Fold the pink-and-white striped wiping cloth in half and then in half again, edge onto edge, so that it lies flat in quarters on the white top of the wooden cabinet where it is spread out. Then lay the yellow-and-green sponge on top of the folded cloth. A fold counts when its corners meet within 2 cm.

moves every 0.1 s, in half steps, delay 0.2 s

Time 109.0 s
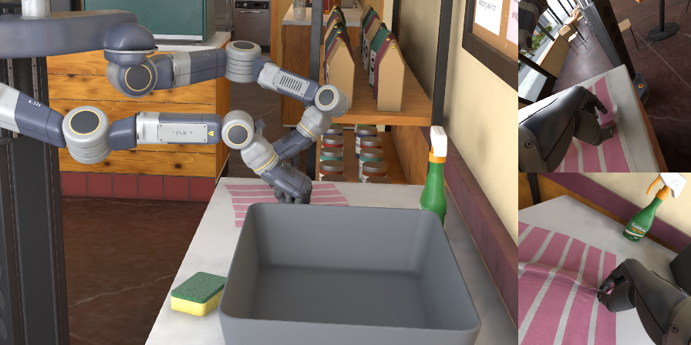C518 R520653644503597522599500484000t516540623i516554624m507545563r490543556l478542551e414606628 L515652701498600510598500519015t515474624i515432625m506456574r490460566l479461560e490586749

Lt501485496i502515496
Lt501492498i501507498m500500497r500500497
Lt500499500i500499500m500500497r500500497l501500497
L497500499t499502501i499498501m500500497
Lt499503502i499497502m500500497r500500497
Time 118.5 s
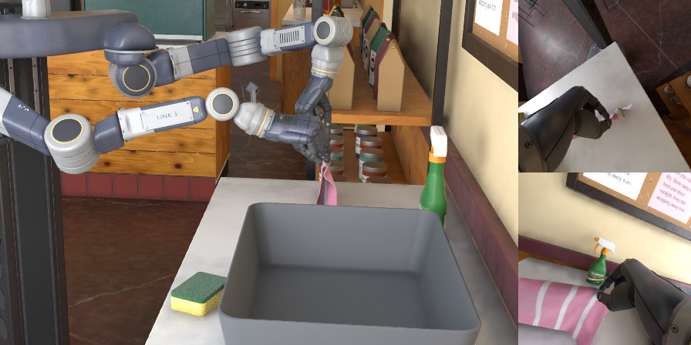C518 R534617632555581520582453468000t516540624i516554625m507545564r490543557l478542551e409607614 L540617689547588502588453504000t515459623i516445624m507455563r490457556l478458551e492575741

R496494500500500496500
hold
hold
hold
hold
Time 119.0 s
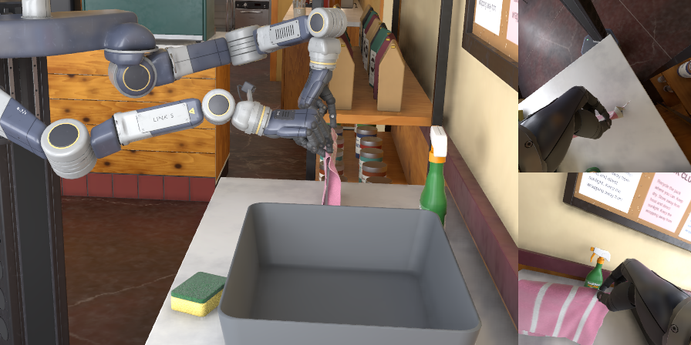C518 R534613631562576520577446467000t516540624i517554625m507545564r490543557l478542551e408609613 L543613688555584500584445503000t515459623i516445624m507455563r490457556l478458551e492575741

hold
hold
hold
hold
hold
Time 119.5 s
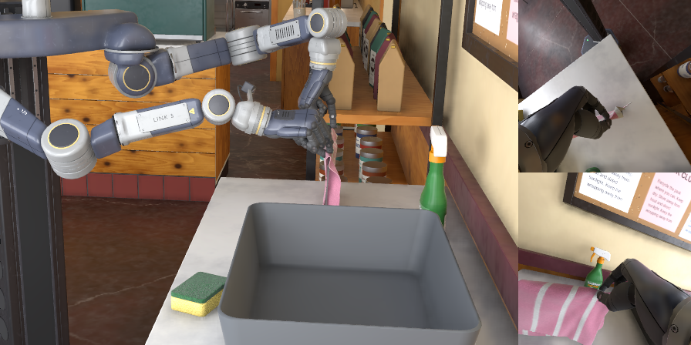C518 R534613631562576520577446467000t516540624i517554625m507545564r490543557l478542551e408609613 L542613688555584500584445503000t515459623i516445624m507455563r490457556l478458551e492575741

hold
hold
hold
hold
hold
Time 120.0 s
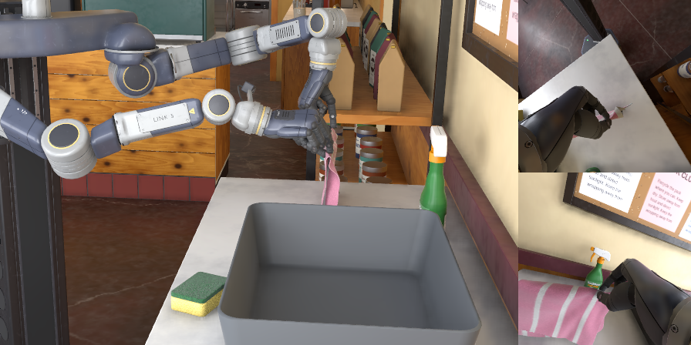C518 R534613631562576520577446467000t516540624i517554625m507545564r490543557l478542551e408609613 L543613688555584500584445503000t515459623i516445624m507455563r490457556l478458551e492575741

hold
hold
hold
hold
hold
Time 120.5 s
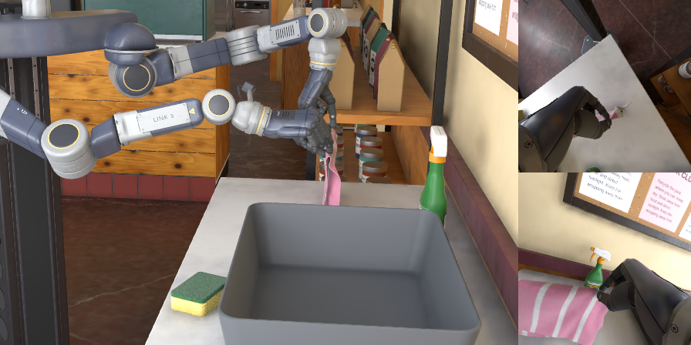C518 R534613631562576520577446467000t516540624i517554625m507545564r490543557l478542551e408609613 L543613688555584500584445503000t515459623i516445624m507455563r490457556l478458551e492575741

hold
hold
hold
hold
hold
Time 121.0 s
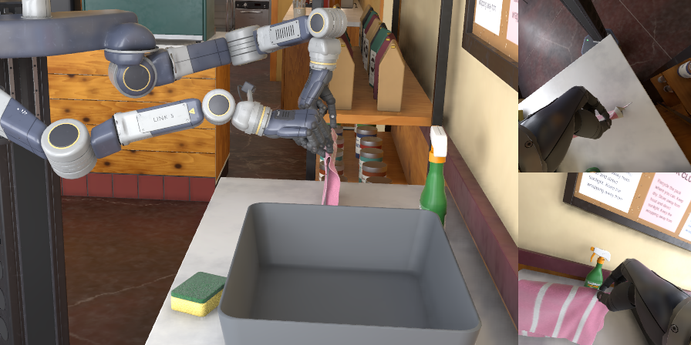C518 R534613631562576520577446467000t516540624i517554625m507545564r490543557l478542551e408609613 L543613688555584500584445503000t515459623i516445624m507455563r490457556l478458551e492575741

R494500501 L494498501
R483508503499500498500 L483508503501500497500e495496510
R469520503500500496500 L468520505501498494500e486498527
R450524507500500496500 L449524508500498493500e481498538
R435526509500500496500 L435524509499500494500e476502545
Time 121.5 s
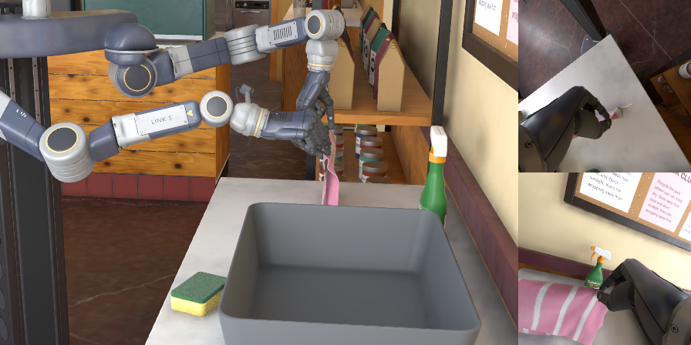C518 R533615632562576519577445468000t516540624i517554625m507545564r490543557l478542551e407611612 L541615688556583500583444503000t515459623i516445624m507455563r490457556l478458551e491574743

R426526510500500493500t500507498i501494498 L426526510499500494500
R424530509500498493500t500509497i501492497 L424530509500500496500
R425534511500498496500t500510497i501491497m500500499e442560486 L425532511500500496500
R426538510500500496500t500512496i502489496r499500499e441558492 L426536510500500496500
R429542511500500496500t500513495i502487495 L429540511498500497500
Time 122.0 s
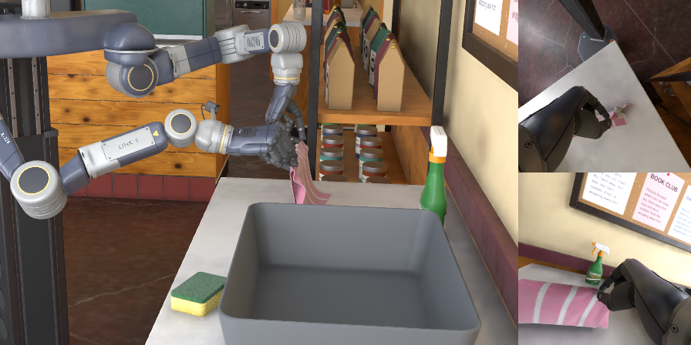C518 R515622634567572519574440468000t516540624i516554625m507545564r490543557l478542551e394628606 L523623691561579501579439503000t516459623i516445624m507455563r490457556l478458551e484576755

R431546510500498496500t501515494i503485494 L431544510498500497500
R434550510500498496500 L434550510500500496500e481520523
R435552509500500496500 L437552508500500496500e481516523
R438554510500500496500 L437552508500500496500
R440552509500498496500 L440552509500500496500
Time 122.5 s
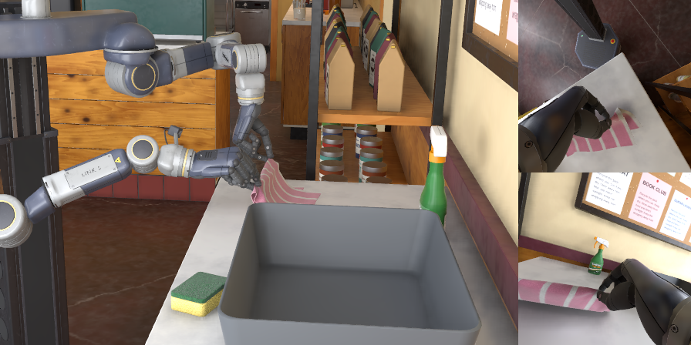C518 R496635637570569519571437468000t517541624i518554625m507545563r489543556l478542551e376645608 L505635693565576500576435504000t516459623i516445624m507455563r490457556l478458551e478582764

R444546508500498496500t499510496i500490496 L444546508498502497500
R450540507t499506498i499495498 L449538508
R459528506 L456528506500500500500
R467518504500500500500 L467518504
R480510503m500500501 L482508502
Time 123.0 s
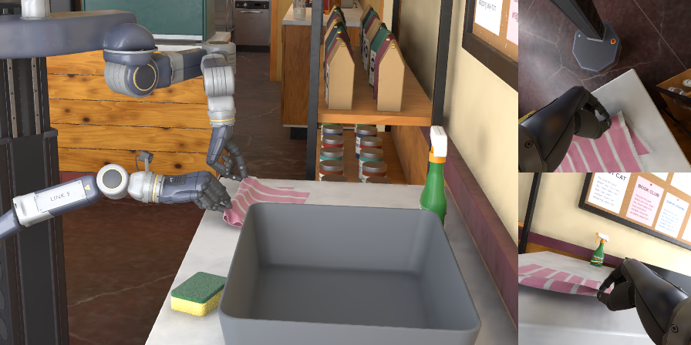C518 R482648639572567519569435469000t516540624i516554625m507545563r489543556l478542551e356658618 L490648696567574499574433504000t516458623i516445624m507455563r490457556l478458551e474588769

Rr500500501 L492502502
hold
hold
L497498499
hold
